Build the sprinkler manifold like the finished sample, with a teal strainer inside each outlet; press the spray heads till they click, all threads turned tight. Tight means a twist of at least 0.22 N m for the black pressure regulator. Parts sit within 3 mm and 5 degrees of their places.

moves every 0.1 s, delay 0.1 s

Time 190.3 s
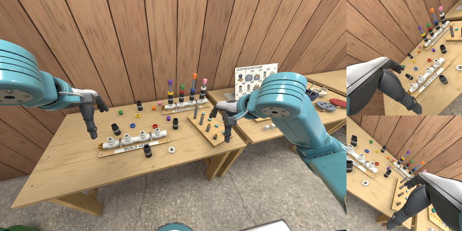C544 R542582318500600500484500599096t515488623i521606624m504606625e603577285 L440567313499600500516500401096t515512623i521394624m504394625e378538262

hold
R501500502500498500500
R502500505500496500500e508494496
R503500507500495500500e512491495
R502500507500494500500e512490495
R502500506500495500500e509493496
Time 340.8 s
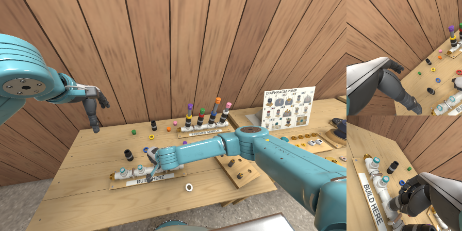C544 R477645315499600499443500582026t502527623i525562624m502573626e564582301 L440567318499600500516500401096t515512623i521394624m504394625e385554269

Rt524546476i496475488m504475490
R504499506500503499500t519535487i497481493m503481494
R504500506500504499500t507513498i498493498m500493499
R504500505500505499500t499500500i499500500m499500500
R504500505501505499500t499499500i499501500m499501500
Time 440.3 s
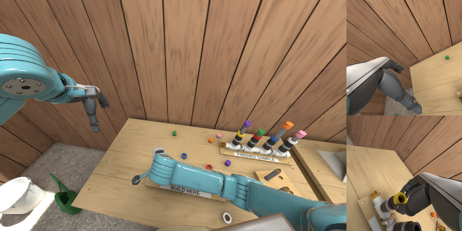C544 R483634308500600500484500599028t515524624i521568625m504566625e556609273 L439567318499600500516500401096t515512623i521394624m504394625e384554269

R500500500500501500500t501508499i500493499m500499500
R500500500500502500500t500503500i500498500
R500500500500502500500t500499500i500501500m500501500
R500499500500502500500t500499500i500501500m500501500
R500493500t500498500i500502500m500502500
R502487500t500498500i500502500m500503500
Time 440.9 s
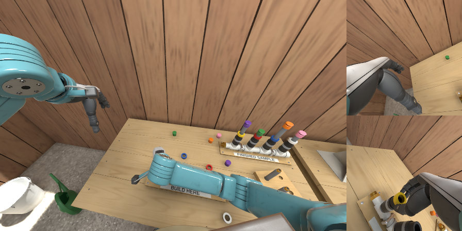C544 R483634308499600500487500599031t515522625i522569626m504567625e556609272 L439567318499600500516500401096t515512623i521394624m504394625e384554269

R510483502500496500500t500495500i500506500m500508500e509495509
R521484504500491500500t500490499i500511499m500513500e524494511
R536492507500485500500t500491500i500510500m500512501e547492507
R548500509500479500500m500507500
R555505510500474500500t500498500
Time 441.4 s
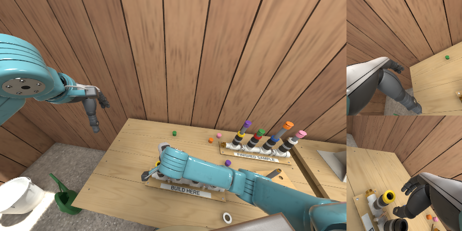C544 R492627309499600500475500597051t515513624i522580625m504579625e566607276 L439567318499600500516500401096t515512623i521394624m504394625e384554269

R556507510499470500500
R555507510499467500500
R555508509500466500500
R553511509500466500500
R551515510500467500500
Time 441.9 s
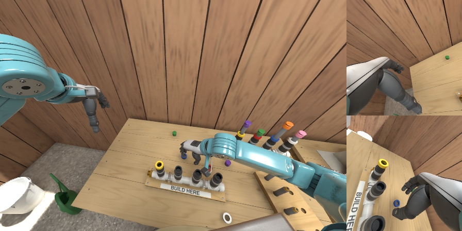C544 R521631314500600500427500569055t515511624i522582626m504582625e607588271 L439567318499600500516500401096t515512623i521394624m504394625e384554269

R547521510499469500500e525462498
R542526509500471500500
R537533508500472501500
R531541506500471501500
R522546503500474500500
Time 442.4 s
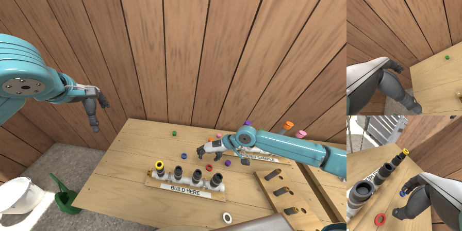C544 R546643318500600500402500519055t515511624i522582626m504582625e619572270 L439567318499600500516500401096t515512623i521394624m504394625e384554269

R513547501500478500500
R507540500500484500500
R503527500501491500500
R501514500501496499500
hold
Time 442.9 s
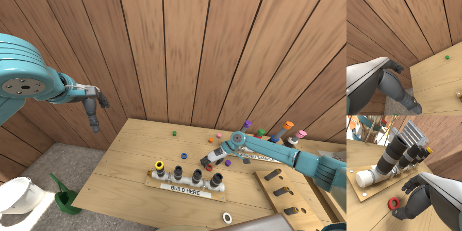C544 R553664319499600500401499485055t515511624i522582626m504582625e610583273 L439567318499600500516500401096t515512623i521394624m504394625e384554269

R499501501
hold
R500500500
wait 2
R500501500t500501500
R500504500t500506500i499495499m500495500
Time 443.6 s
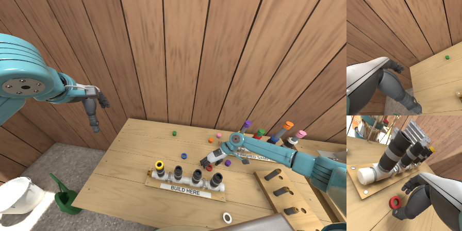C544 R553665319500600500401500484055t515511624i522582626m504582625e609584274 L439567318499600500516500401096t515512623i521394624m504394625e384554269

R500508500
R501513500t500505500i500495500m500495500
R501516500t500504500i500495500m500495500
R500514500t500504500m500495500
R500510500i500495500m500495500
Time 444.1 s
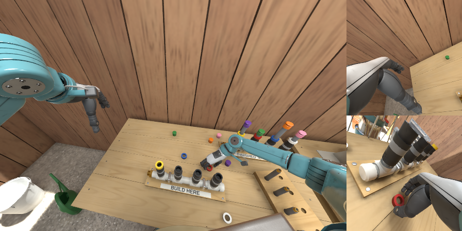C544 R553670319500600500401500484043t515518624i521575625m504576625e607587274 L439567318499600500516500401096t515512623i521394624m504394625e384554269

Rt500504500i500496500m500495500
Rt500504500i500496500m500495500
Rt500504500i500496500m500495500
Rt500501500i500496500m500495500
Ri501500500m501500500
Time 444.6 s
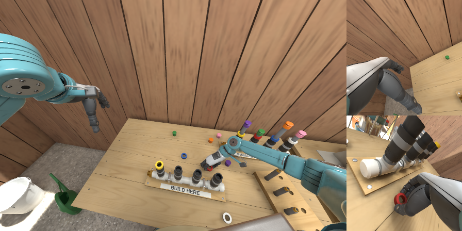C544 R553673319500600500401500484032t515522624i521569625m504568625e605588274 L439567318499600500516500401096t515512623i521394624m504394625e384554269

Rt500506499i500498499m501500499
Rt501512498i500496499m500499499
Rt501513498i499494499m500496499
Rt501511498
Rt501511498i499491498m500494499
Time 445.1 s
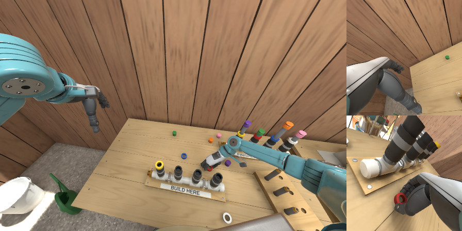C544 R553673319500600500401500484029t515524624i521569625m504568625e605588274 L439567318499600500516500401096t515512623i521394624m504394625e384554269

R500499500
R500494500500501500500
R500485500500502500500
R498471500500505500500
R495459499500509500500e522476496
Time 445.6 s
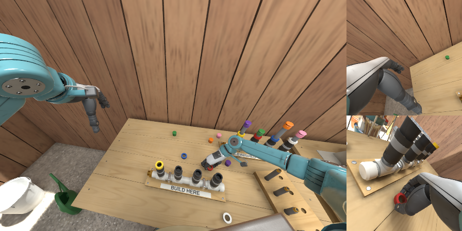C544 R553670319500600500401500485029t515524625i521568625m504567626e607586273 L439567318499600500516500401096t515512623i521394624m504394625e384554269

R491452497500513500500e524471495
R485450494499516500500
R478451492499518500500
R471454490500520501500
R465460487500521501500
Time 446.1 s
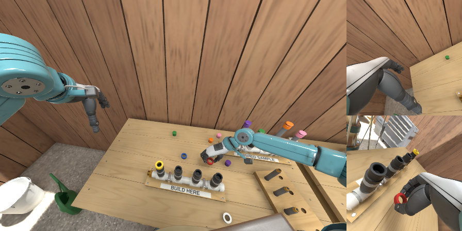C544 R547645317501600500400501510029t515524625i521568625m504567626e618573271 L439567318499600500516500401096t515512623i521394624m504394625e384554269

R459467484499521500500
R454473483499521500500
R452477483499521501500
R451481483500519501500
R452485484500517500500
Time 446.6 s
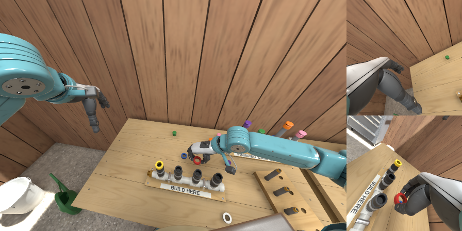C544 R524628309501600500411501546029t515524625i521568625m504567626e614577274 L439567318499600500516500401096t515512623i521394624m504394625e384554269

R459496486500514500500
R468507489500510501500
R482515493500506500500
R493515497500503500500
R499510499
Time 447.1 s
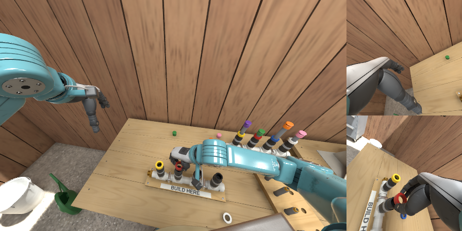C544 R505628303500600500424500565029t515524625i521568625m504567626e595593278 L439567318499600500516500401096t515512623i521394624m504394625e384554269

hold
hold
hold
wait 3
R500505501
R500509502
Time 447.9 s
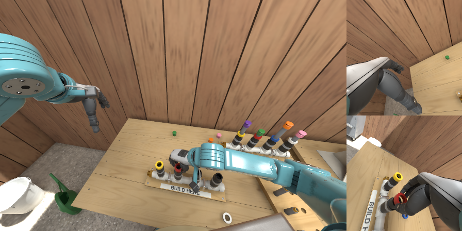C544 R505630303500600500424500565029t515524625i521568625m504567626e595594277 L439567318499600500516500401096t515512623i521394624m504394625e384554269

R500509501
R500506500
R500503500501500500500
hold
hold
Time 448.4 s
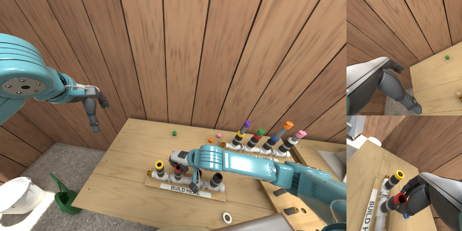C544 R505634303500600500424500565029t515524625i521568625m504567626e595595276 L439567318499600500516500401096t515512623i521394624m504394625e384554269

R500500500500501499500t500509498i500494499m500497499
R500500500500502500500t500503500i500498500m500499500
R500500500500503500500t500499500i500501500m500501500
R500499500500503500500t500499500i500501500m500501500
R500494500t500498500i500502500m500502500
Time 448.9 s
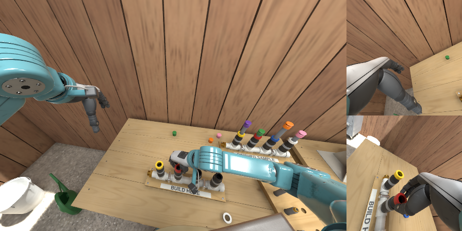C544 R505634303500600500426500567030t515523625i521569626m503568626e595596275 L439567318499600500516500401096t515512623i521394624m504394625e384554269

R500488501t500498500i500503500m500503500
R502485508t500495500i500506500m500507500
R505485517500501500500t500491500i500510500m500511500
R510493531500502500500t500491500i500510500m501511500
R514503542500503500500i500506500
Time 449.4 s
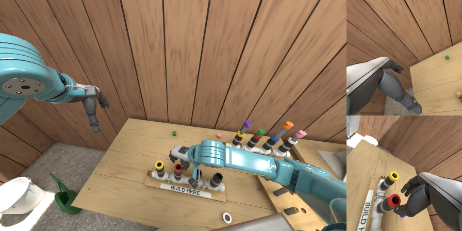C544 R506628307500600501427500569044t515517625i521576626m503575626e595594278 L439567318499600500516500401096t515512623i521394624m504394625e384554269

R516512548500504500500
R515517547500504500500
R513527542500504500500
R511537534500504500500
R508545524501504500500
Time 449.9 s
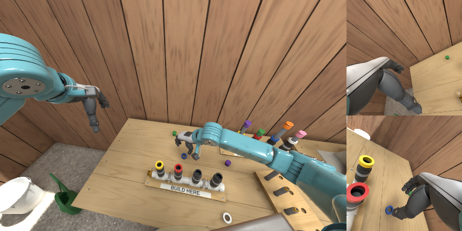C544 R514635330500600500432500573056t515511625i521582626m504583626e596590281 L439567318499600500516500401096t515512623i521394624m504394625e384554269

R506549516501504500500e490511495
R503549509501503500500
R502545504500502500500
R500533501500502500500
R500520500
